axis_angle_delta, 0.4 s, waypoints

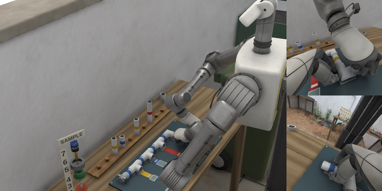R 348 -168 30, -3 -20 -98, -99 17 0, 12, tips 15 30 134, 17 67 135, 7 49 68, -11 47 60. L 376 -78 32, -5 -40 -91, -99 13 0, 3, tips 16 -36 134, 17 -64 135, 7 -47 80, -11 -43 72. Base. Camera -135 1336 1245, 40 -75 -52, -89 -45 -4

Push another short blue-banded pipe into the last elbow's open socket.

right position: 0.1 1.5 0.1; rotation: 0.58 0.06 -0.81 0.1; gripper: 0.0; thumb: 0.1 1.4 -0.4; index: 0.2 -1.3 -0.4; middle: 0.0 0.0 0.0; ring: 0.0 -0.1 0.0
left position: 0.0 0.0 0.0; gripper: 0.3; thumb: -0.1 0.0 0.0; index: 0.0 -0.1 0.0; middle: 0.0 0.0 0.0; ring: 0.0 0.0 0.0
base: 0.0 0.0 0.0
